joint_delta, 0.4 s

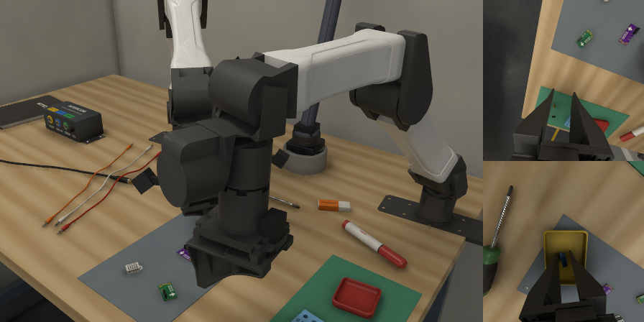R joints 43 26 99 53 79 93, 292 15 20, -9 17 -98, 77 63 3, 22. L joints 19 46 46 85 91 112, 507 103 98, 7 0 -100, -100 -4 -7, 33. Camera 869 380 492, -75 -48 -46, -54 84 0

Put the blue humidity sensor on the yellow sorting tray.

R498498489525499497501 L500500500500500500499
